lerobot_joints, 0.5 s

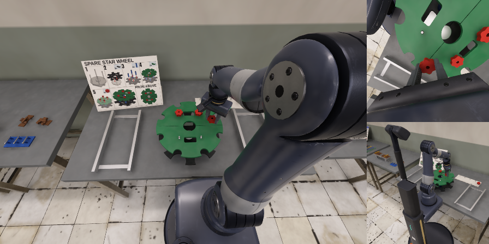R joints -1 14 107 -1 59 -142, 393 3 216, 1 -1 -100, 60 80 0, 34. Torso joints 539. Base. Head -3 54. Camera 13 150 734, 58 -3 -81, -5 -100 0
{"j1.pos": -0.8, "j2.pos": 13.6, "j3.pos": 106.7, "j4.pos": -0.6, "j5.pos": 59.3, "j6.pos": -142.4, "grip.pos": 31, "t1.pos": 539.1, "forward.pos": 0.0, "left.pos": 0.0, "turn_left.pos": 0.0, "pan.pos": -3.0, "tilt.pos": 54.5}

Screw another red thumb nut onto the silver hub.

{"j1.pos": -11.6, "j2.pos": 5.2, "j3.pos": 117.8, "j4.pos": -0.4, "j5.pos": 56.8, "j6.pos": -163.6, "grip.pos": 0, "t1.pos": 539.1, "forward.pos": 0.0, "left.pos": 0.0, "turn_left.pos": 0.0, "pan.pos": -3.0, "tilt.pos": 54.5}
